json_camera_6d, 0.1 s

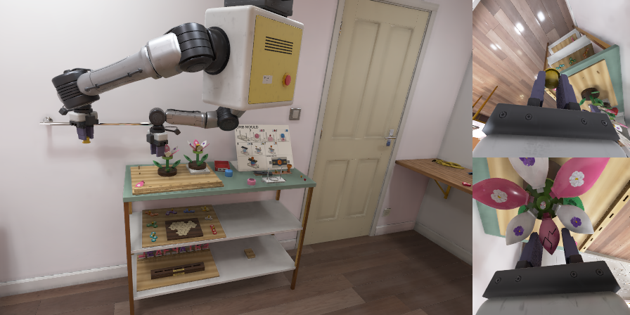R -374 -23 1294, -8 94 32, 74 27 -62, 36. L -639 -91 1157, -8 94 32, 41 -26 87, 22. Base. Camera 1280, 8 -94 -32
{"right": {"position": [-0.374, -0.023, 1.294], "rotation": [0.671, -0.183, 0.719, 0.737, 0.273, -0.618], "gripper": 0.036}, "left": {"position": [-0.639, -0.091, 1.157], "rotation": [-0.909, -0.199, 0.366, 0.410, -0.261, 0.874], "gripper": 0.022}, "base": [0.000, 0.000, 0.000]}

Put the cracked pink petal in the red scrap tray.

{"right": {"position": [-0.374, -0.023, 1.294], "rotation": [0.671, -0.183, 0.718, 0.736, 0.273, -0.619], "gripper": 0.032}, "left": {"position": [-0.639, -0.091, 1.157], "rotation": [-0.909, -0.199, 0.366, 0.409, -0.261, 0.874], "gripper": 0.000}, "base": [0.000, 0.000, 0.000]}
